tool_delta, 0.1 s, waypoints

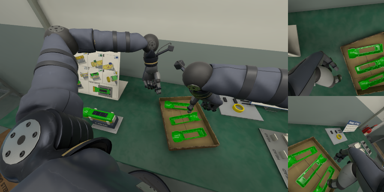R 224 371 266, -3 100 -3, 94 4 34, 60, tips 15 9 125, 24 84 126, 6 84 125, -10 40 66, -21 39 59. L 72 392 382, 30 63 -72, 23 -78 -59, 5, tips 15 -33 125, 16 -61 125, 6 -44 74, -10 -41 66, -21 -39 59. Base. Head 37 48. Camera 544, 0 74 67, 100 0 0

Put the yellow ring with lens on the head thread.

R500500500499500500501t500500500i500500500m500500500r500500499l500500500 L499499500498500501501t500500500i499499500m500500499r500500500l500500500 B500500390 E496501
